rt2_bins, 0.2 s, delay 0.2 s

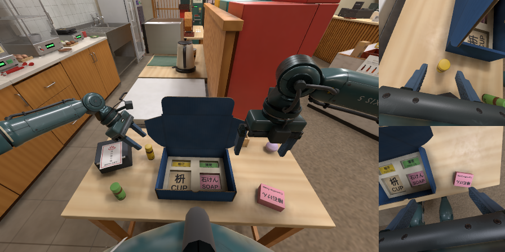R 378 -176 221, 0 0 -100, 0 -100 0, 110. L 507 217 104, 0 -58 -81, -100 -2 1, 60. Base. Camera 113 4 536, 75 3 -66, 4 -100 0

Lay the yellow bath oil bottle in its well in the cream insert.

0 128 128 128 128 128 128 0 126 124 124 128 128 128 115 128 128 128
